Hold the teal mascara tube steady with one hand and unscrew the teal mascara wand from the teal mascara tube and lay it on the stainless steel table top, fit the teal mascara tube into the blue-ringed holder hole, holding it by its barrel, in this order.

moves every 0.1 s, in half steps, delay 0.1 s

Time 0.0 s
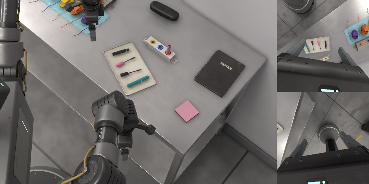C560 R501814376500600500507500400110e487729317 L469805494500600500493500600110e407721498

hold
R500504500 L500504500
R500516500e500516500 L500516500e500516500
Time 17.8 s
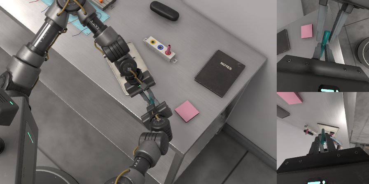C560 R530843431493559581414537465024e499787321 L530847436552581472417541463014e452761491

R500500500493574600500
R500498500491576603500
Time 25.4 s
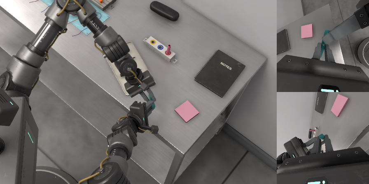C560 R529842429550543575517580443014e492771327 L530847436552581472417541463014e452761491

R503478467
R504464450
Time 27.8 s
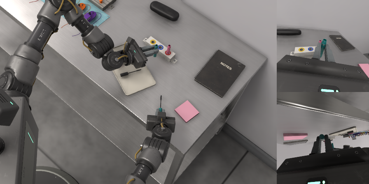C560 R539862432507558581400501508014e501807322 L535840497585521548549500413014e437784509

R499516504500500500500 L497498499
hold
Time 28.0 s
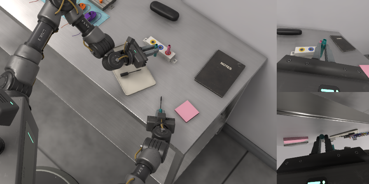C560 R540865433507558581400501509014e501810323 L535840498585521549550500413014e438784509

hold
hold
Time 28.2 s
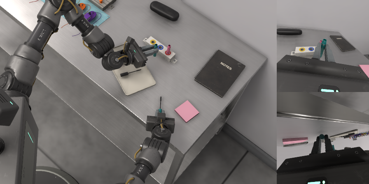C560 R539865433507558581400500509014e500810323 L535840498585521548550500413014e437784509

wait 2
R499502498
R499506498
R500510500
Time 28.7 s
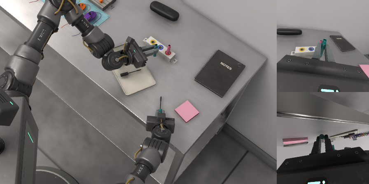C560 R539865433507558581400500509014e500810323 L535840498585521548550500413014e437784509

R500512500
R500512500
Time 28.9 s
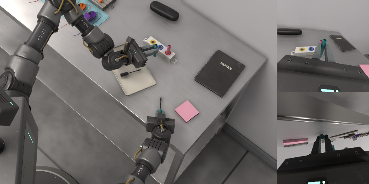C560 R540866433507558581400500509014e500811323 L535840498585521548550500413014e437784509

R500510500
R500500500
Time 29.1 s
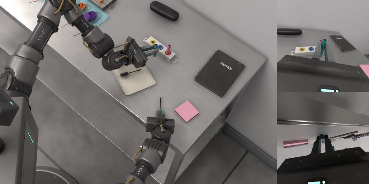C560 R539867433507557582400501508014e500812324 L535840498585521548550500413014e437784509

hold
hold
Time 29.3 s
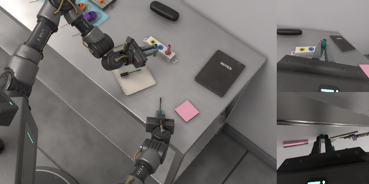C560 R539867433507557582400501509014e500812324 L535840497585521548550500413014e437784509

hold
hold
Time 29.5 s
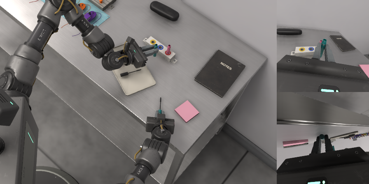C560 R539867433507557582400500508014e500812324 L535840498585521548550500413014e437784509

hold
R499500498500500500517
hold
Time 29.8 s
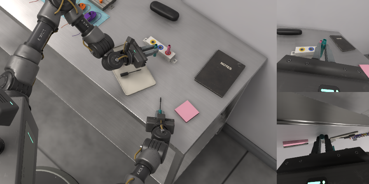C560 R539867433507557582400501509014e500812324 L535840498585521548550500413014e437784509

hold
hold
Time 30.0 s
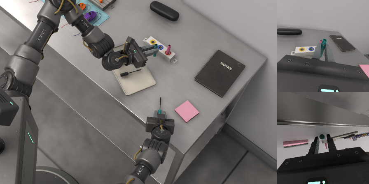C560 R539867433507557582400501509031e500812323 L535840498585521548550500413014e437784509

R500496500 L501500502
R501488497 L507504514
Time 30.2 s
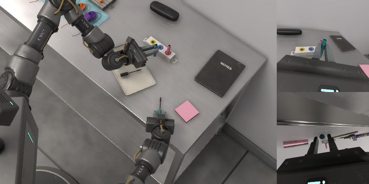C560 R539867433507557582400500509031e500812323 L535840498585521548550500413014e437784509

R499476492 L514510533
R498456484 L525518559
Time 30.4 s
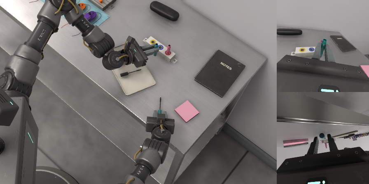C560 R540866432507557582400501509031e500811323 L536841500585521548550500413014e437784509

R496438476 L532524574
R497420467 L531526570
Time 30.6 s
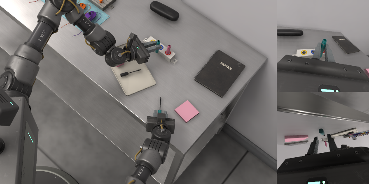C560 R539861430507557582400501509031e501809321 L539843506585521549550500413014e437784509

R496412459 L525524553
R497408455 L512520528
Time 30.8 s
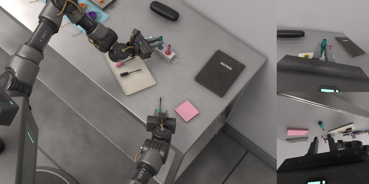C560 R539852427508557581400501509031e503803316 L542846513585521548550500413014e438786509

R496416457 L503512509
R495436468
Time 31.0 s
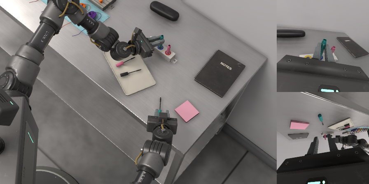C560 R539843422508557581400501509031e503797311 L543848516585521548549500413014e440787509

R497458480 L500502500
R499482490
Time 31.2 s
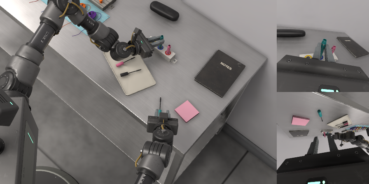C560 R538837419508557582400501509031e503792307 L543848516585521548549500413014e440787509

hold
hold
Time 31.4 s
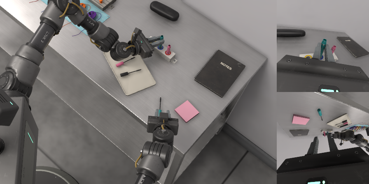C560 R538836418508558581400501509031e503791305 L543848516585521548550500413014e440787509

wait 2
L500502500
L499506498
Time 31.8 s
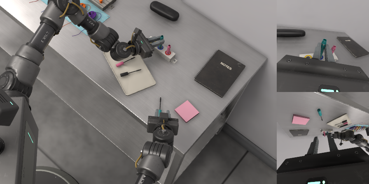C560 R538836418507558581400501509031e503791305 L543848516585521548550500413014e440787509

L499510498
L499512498e513496493
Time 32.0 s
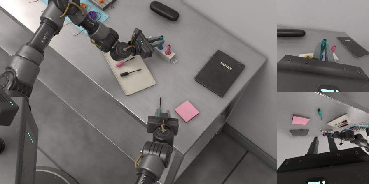C560 R538836418507558581400501509031e503791305 L543849516585521548550500413014e441787508

L500512500e518490490
L500510500e516492490
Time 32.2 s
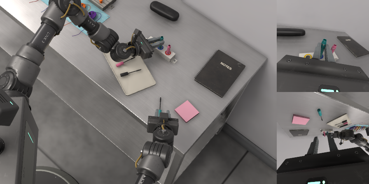C560 R538836418507558581400501509031e503791305 L543850516585521548550500413014e442787508

L500510500
L500512500
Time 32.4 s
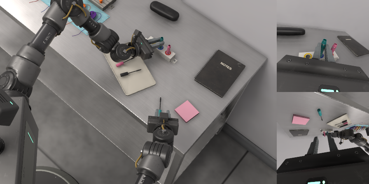C560 R538836418507558581400501509031e503791305 L543851516585521548549500413014e443786507

L500512500
L500510500
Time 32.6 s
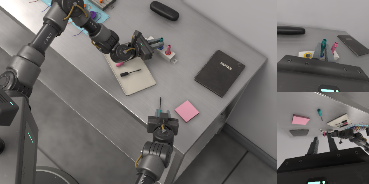C560 R538836418507557581400501509031e503791305 L543852516585521548550500413014e444787507

L499510498
L497510499
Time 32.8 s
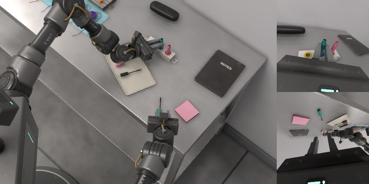C560 R538836418507558581400500509031e503791305 L543854516585521548550500413014e445787506

L498510501
L500508500
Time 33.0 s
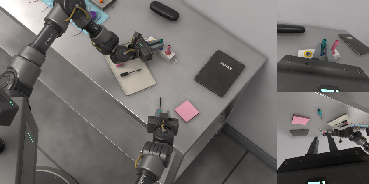C560 R538836418507558581400500509031e503791305 L543855516585521548550500413014e446788506

hold
hold
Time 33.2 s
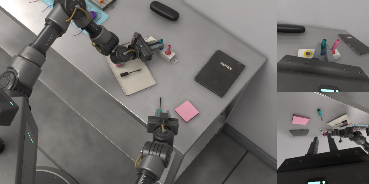C560 R538836418507558581400501509031e503791305 L543855516585520549550500413014e446788506

L500506500498500501514
hold
hold
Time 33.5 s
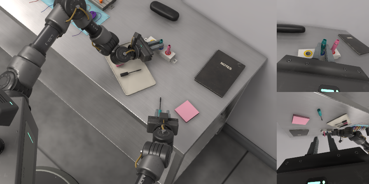C560 R538836418507557582400501509031e503791305 L543855516585520549550500413014e446788506

hold
hold
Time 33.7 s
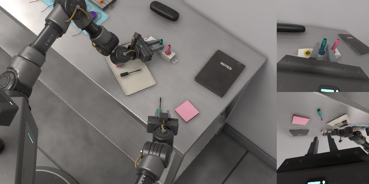C560 R538836418507557581400501509031e503791305 L543856516585521549550500413028e446788506

L492496496
L484494491
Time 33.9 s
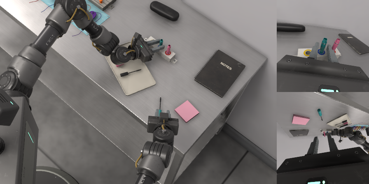C560 R538836418507558581400500509031e503791305 L543856516585521548550499413028e447788506

L469486483
L453472474
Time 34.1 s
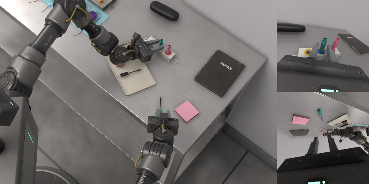C560 R538836418507557581400501509031e503791305 L542856515585521548550499413028e446788506

L445452469
L442436467
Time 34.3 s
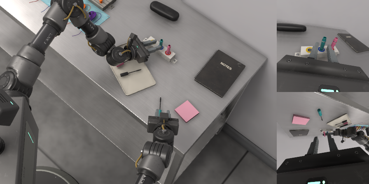C560 R538836418507558581400500509031e503791305 L537853513585521548550499413028e442786507

L453440474
L468456481
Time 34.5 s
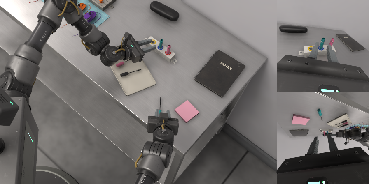C560 R538836418507557582400500508031e503791305 L531847509585521548550499413028e436783510

L484476491
L494490496
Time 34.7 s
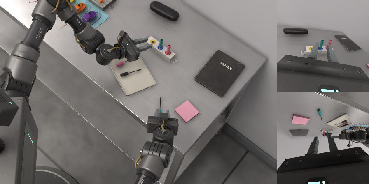C560 R538836418507557582400501509031e503791305 L527842507585521548550499413028e431782511

hold
hold
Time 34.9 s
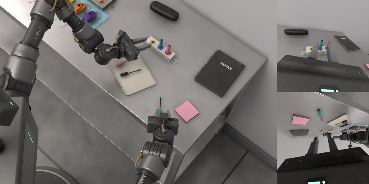C560 R538836418507557582400500509031e503791305 L527841507585521548550499413028e429781512

hold
hold
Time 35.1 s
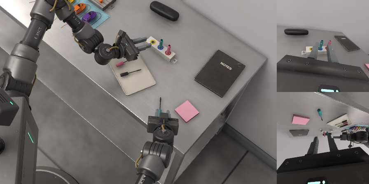C560 R538836418507558581400500509031e503791305 L527841506585521548550499413028e429781512

hold
hold
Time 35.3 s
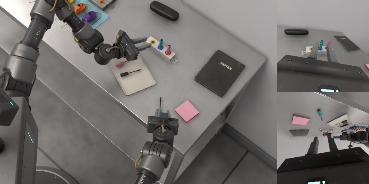C560 R538836418507558581400501509031e503791305 L527841506585521548550499413028e429781511

hold
hold
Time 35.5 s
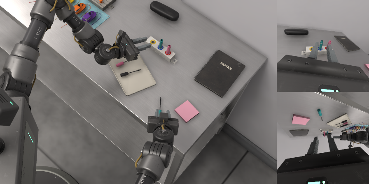C560 R538836418507558581400500509031e503791305 L527841506585521548550499413028e429781511

hold
hold
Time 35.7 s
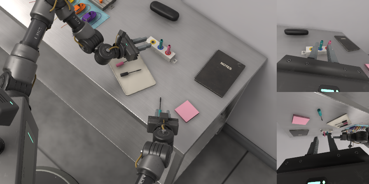C560 R538836418507558581400501509031e503791305 L527841506585521548550499413028e429781511

done
